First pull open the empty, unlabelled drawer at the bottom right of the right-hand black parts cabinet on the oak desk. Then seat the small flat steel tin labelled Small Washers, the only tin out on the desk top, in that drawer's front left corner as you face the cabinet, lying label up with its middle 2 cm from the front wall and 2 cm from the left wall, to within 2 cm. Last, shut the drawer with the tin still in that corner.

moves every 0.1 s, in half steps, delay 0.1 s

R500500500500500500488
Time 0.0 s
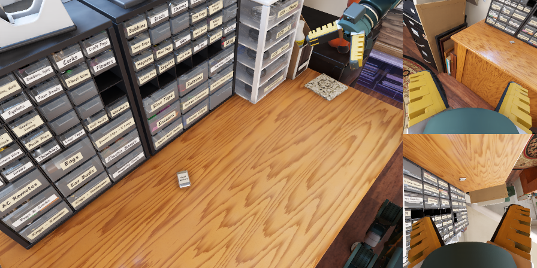C548 R571599402431554451557498418087e606502380 L599600224415548522523497597087e679503231

R496504499498504493500
R492510500495508482500
R482520499492516467500
R473530499490524454500
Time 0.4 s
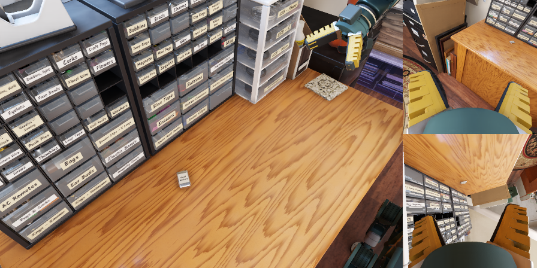C548 R569601402436561454550488415076e606501379 L599600224415548522523497597087e679503231

R465534499492528446500
R459538499495530443500
R451542497501534444500
R445546497506534448500
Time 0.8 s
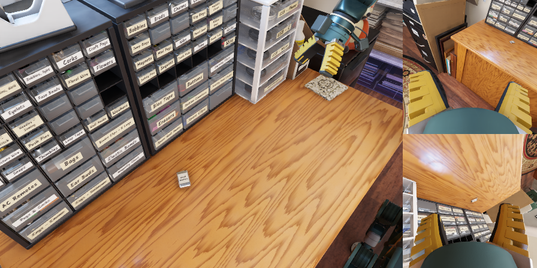C548 R561610402456582463521469407075e604501376 L599600224415548522523497597087e679503231

R434550499513536452500
R427556503519538460500
R420558505526540472500
R416562510535540485500
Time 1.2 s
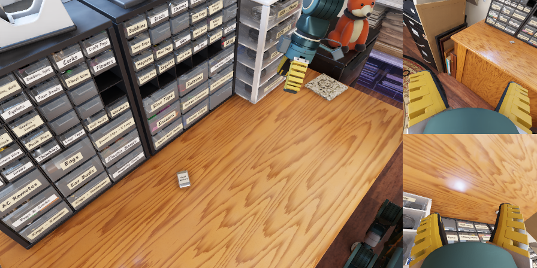C548 R545621402475595484487480403075e593506375 L599600224415548522523497597087e679503231

R417560517539540500500
R426556521539540515500
R439550525537536523500
R458540526530528527500e485538541
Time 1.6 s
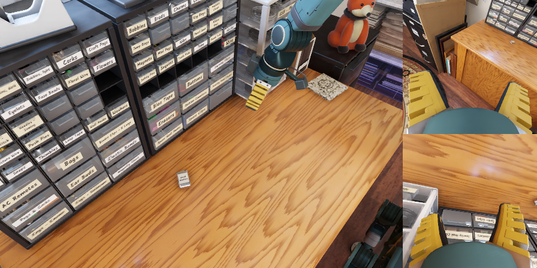C548 R529634406468593518461505408075e580515373 L599600224415548522523497597087e679503231

R468534526527526530500e496538559
R471532531525526536500e497548565
R474532534524528540500e489558561
R477532537523528544500
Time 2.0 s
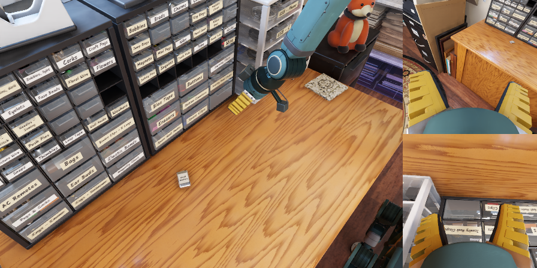C548 R521641412453577542442508419075e578525385 L599600224415548522523497597087e679503231

R482528535519524543500
R491520525514516533500e493556542
R497512518509510521500e503540536
R501506511505506512500
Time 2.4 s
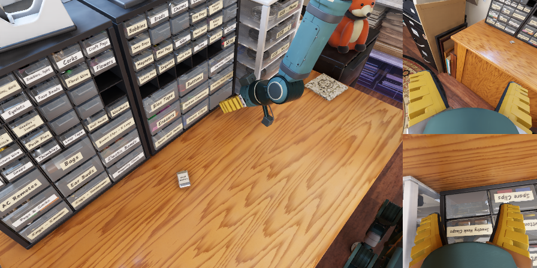C548 R518645418442559557430501428075e576537394 L599600224415548522523497597087e679503231

hold
R500502500
hold
hold
hold
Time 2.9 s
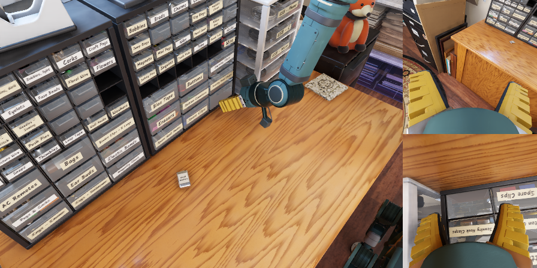C548 R518645418442557558430500429075e575538394 L599600224415548522523497597087e679503231

R493508511e505512514
R485514523e510522525
R481516530e506524522
R479510525
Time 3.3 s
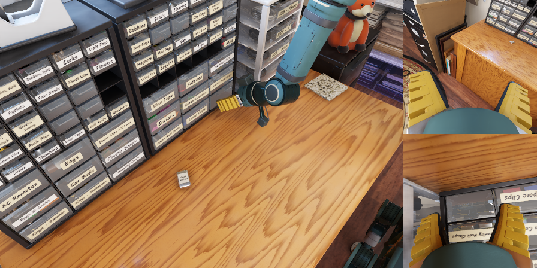C548 R516648422442557558430500429075e576542398 L599600224415548522523497597087e679503231

R483506516
R489504511
hold
hold
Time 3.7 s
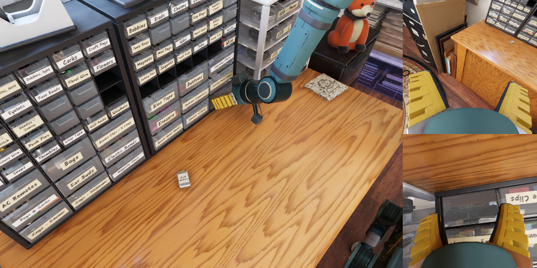C548 R513649425442557558430500429075e576543399 L599600224415548522523497597087e679503231

R500500500
hold
R500500500500500500472
hold
hold
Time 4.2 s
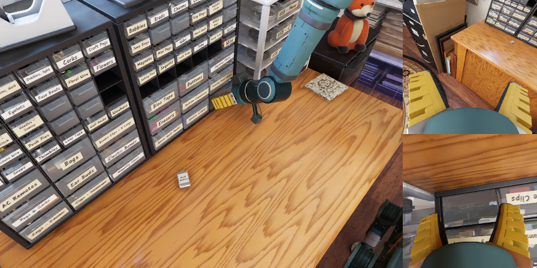C548 R513648425442557558430500429073e576543399 L599600224415548522523497597087e679503231

hold
hold
hold
R500500500
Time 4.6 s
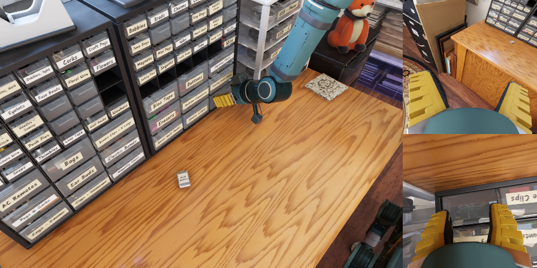C548 R513648425442557558430500429057e576543399 L599600224415548522523497597087e679503231

R509500490500500500493
R520500479
R537500462
R549500451
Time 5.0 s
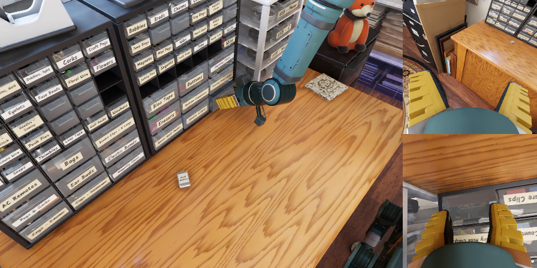C548 R518648420442557558430500429057e577542398 L599600224415548522523497597087e679503231

R552502448
R552502448e513498514
R546500452e514502516
R537500462
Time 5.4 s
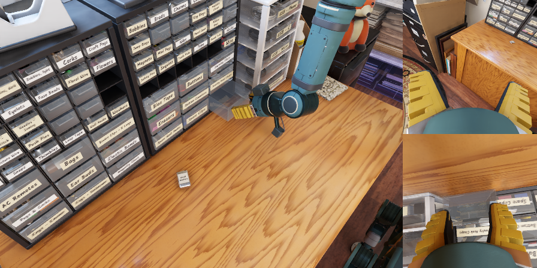C548 R529648410442557558429500429057e578541400 L599600224415548522523497597087e679503231

R526502472
R515502483
R506502491
hold
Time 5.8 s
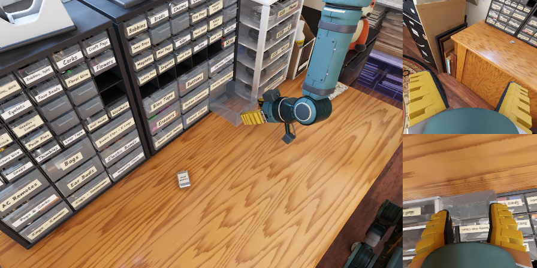C548 R533648406442557558430500429057e578541400 L599600224415548522523497597087e679503231

hold
R501502498500500500515
hold
hold
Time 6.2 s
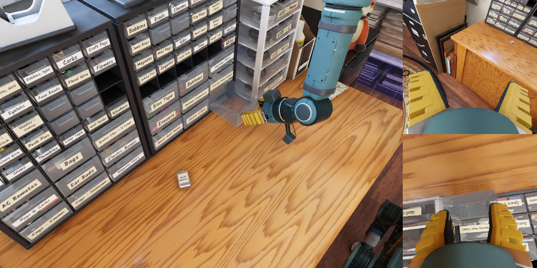C548 R533648406442557558429500429057e578541400 L599600224415548522523497597087e679503231

hold
hold
hold
R500496500501498498500
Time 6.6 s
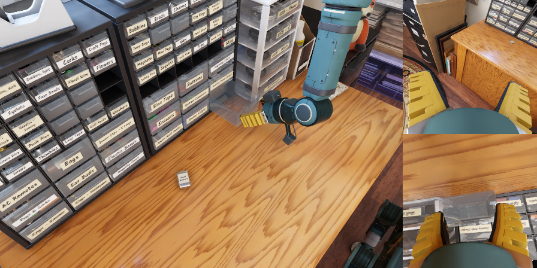C548 R533649405442557558430500429070e578541400 L599600224415548522523497597087e679503231

R508482494504492493500
R513468483509486484500
R499464466514474471500
R478466452521460460500
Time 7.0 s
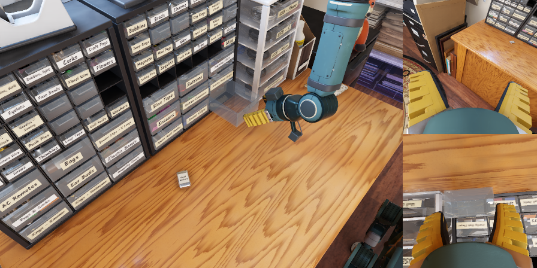C548 R534643402443561555439513422069e579533395 L599600224415548522523497597087e679503231

R459476445522454456500
R449484445522454456500
R444488447522452456500
R444492447524452459500
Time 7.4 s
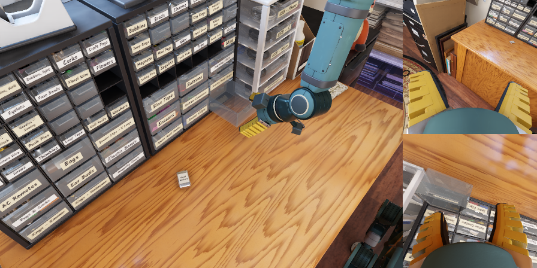C548 R524639390446570547478542412069e576526383 L599600224415548522523497597087e679503231

R445496450523450461500
R444500454521448462500
R445502458520446464500
R448506461520446464500
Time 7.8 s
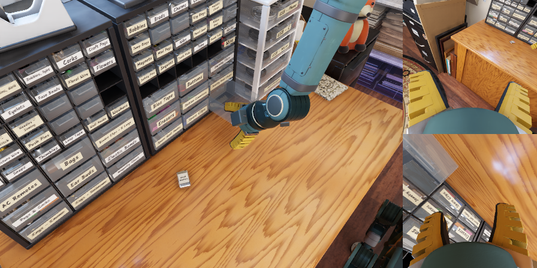C548 R512639380450578539525556421069e571525374 L599600224415548522523497597087e679503231

R450510463518444465500
R448512463517442467500e475514468
R451516468516444471500
R452518472514446473500
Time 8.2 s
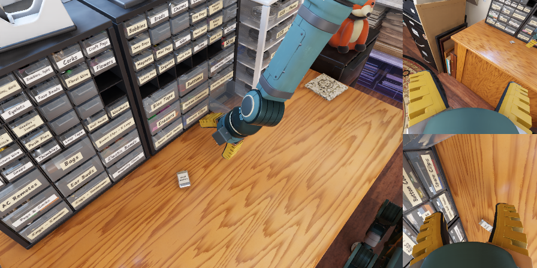C548 R501642372455584530566553447069e565528366 L599600224415548522523497597087e679503231

R459518476513450475500
R463514477512454478500
R464514480510456480500
R462518479510452478500e488544538
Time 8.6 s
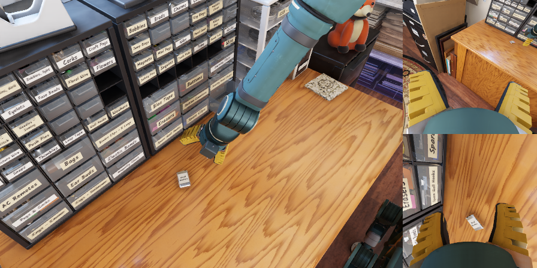C548 R492645367461589523588543479069e561533362 L599600224415548522523497597087e679503231

R460520479511448474500e489556555
R460518479511450474500e485560541
R460516479510452478500
R469514483509460484500
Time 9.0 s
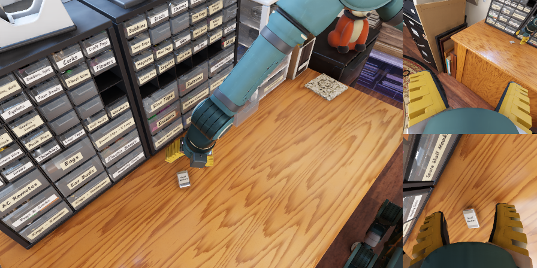C548 R484649362471594518595526516069e557546370 L599600224415548522523497597087e679503230

R480510488505474489500
R489504493504486495500
hold
hold
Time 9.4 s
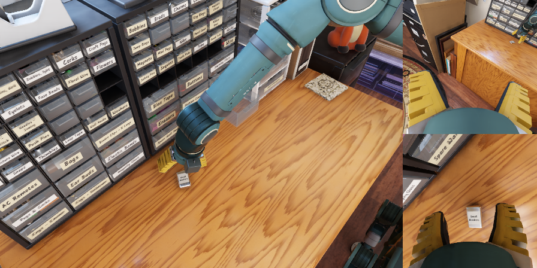C548 R481650360474595517593521529069e556550371 L599600224415548522523497597087e679503230

R500500500500500500500
hold
R500502500500500500476
R499506502499500496500
R497514503494502490500
R496526505490504483500
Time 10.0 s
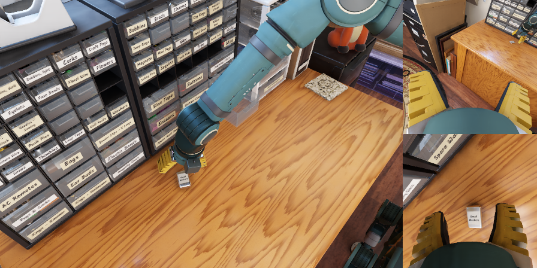C548 R481651360476596516594519529061e555553371 L599600224415548522523497597087e679503230

R495536509488504476500
R496534507488504476500
R496528505489502478500
R497516503492500485500
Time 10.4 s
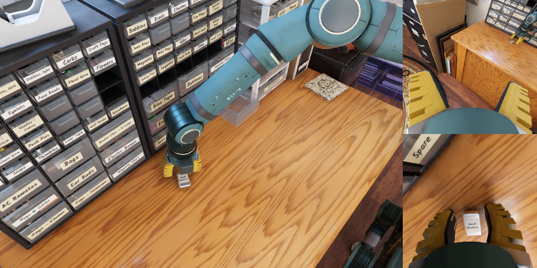C548 R480658362492599508597505524047e553566373 L599600224415548522523497597087e679503230

R499510502494500490500
R499506502
hold
hold
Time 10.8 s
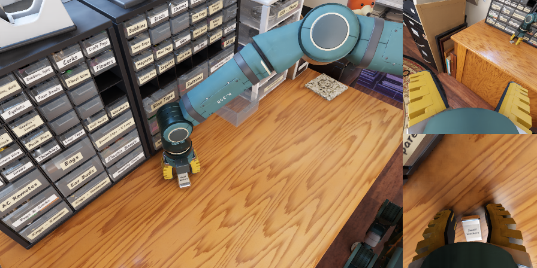C548 R480660362499600505597500525047e553570373 L599600224415548522523497597087e679503230

R500500500500500500477
hold
hold
hold
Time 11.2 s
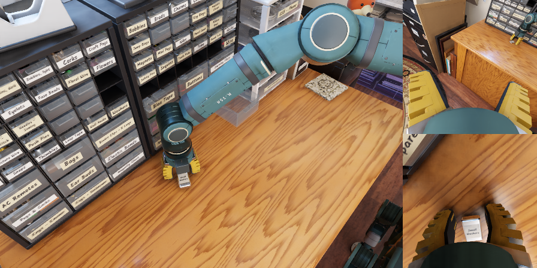C548 R479660362499600505597500525039e553570373 L599600224415548522523497597087e679503230

hold
R500502500
R501498498501500502500
R504486495505500512495
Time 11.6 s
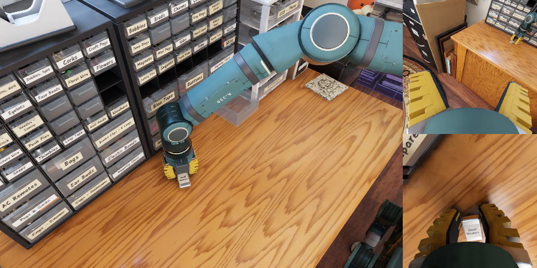C548 R480660362498600505597500524030e553569373 L599600224415548522523497597087e679503230

R512470495511500522500
R526450505517502529500
R538440521517506529500
R547446548512510518500
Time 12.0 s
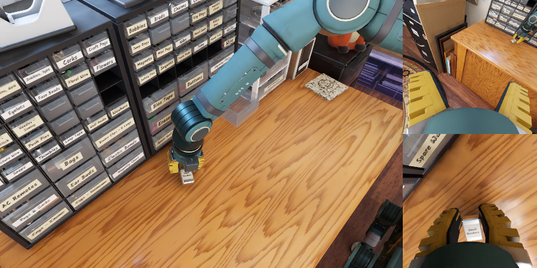C548 R485650364479596516596517524030e557549373 L599600224415548522523497597087e679503230

R553458572507514506500
R553464585504514501500
R554464583504514499500
R554468583502516499500
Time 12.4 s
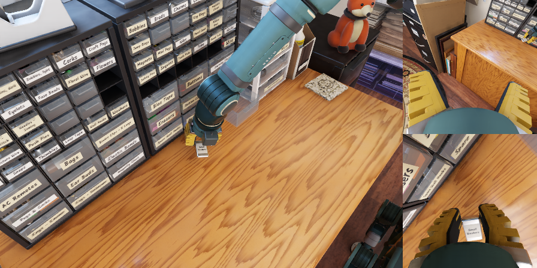C548 R496642380478595522597519515030e566536379 L599600224415548522523497597087e679503230

R554476583501514496500
R553484585498514493500
R553490585495516488500
R555496586492516485500
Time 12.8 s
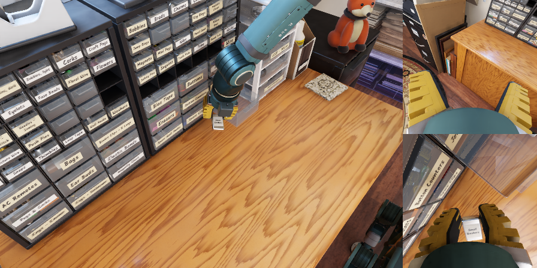C548 R508638399485596523599515503030e574530386 L599600224415548522523497597087e679503230

R557502588488514484500
R550508576488512484500
R541508563490512485500
R527506545492508490500
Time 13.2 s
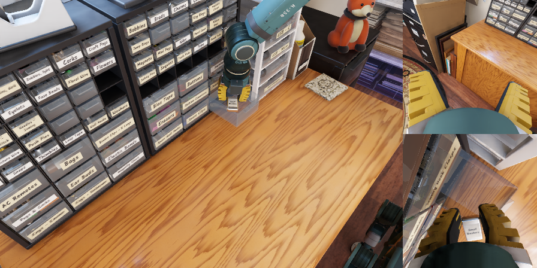C548 R518639415498599516600503492030e580533396 L599600224415548522523497597087e679503230

R517504528495504495500
R508500510499502498500
hold
hold
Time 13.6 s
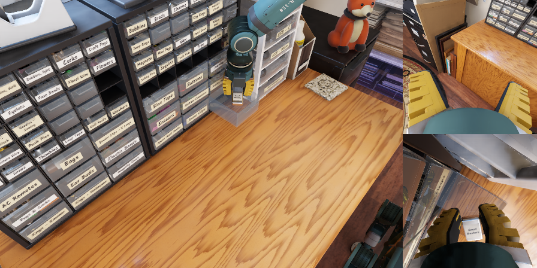C548 R521639419501599514600500490030e581534398 L599600224415548522523497597087e679503230

hold
R499510502
R499522504498500499500
R497536503
